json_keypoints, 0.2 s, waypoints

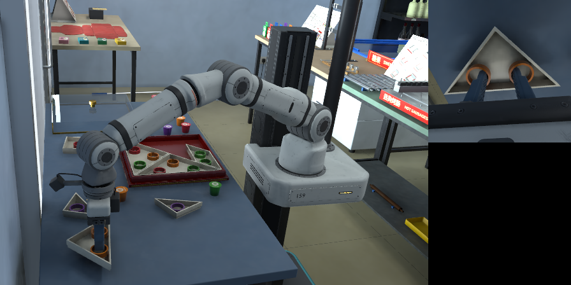R 371 -651 827, 0 0 -100, -100 5 0, 41. Base. Camera 1274 -683 1478, -87 27 -40, 26 96 9
{"arm": {"points": [371.3, -651.5, 947.1, 401.6, -652.7, 827.0, 340.4, -649.9, 827.2]}, "base": [0.0, 0.0, 0.000]}

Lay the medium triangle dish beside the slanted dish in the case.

{"arm": {"points": [327.6, -625.5, 960.2, 352.6, -630.8, 840.1, 302.0, -619.5, 840.3]}, "base": [0.3, 0.0, 0.000]}
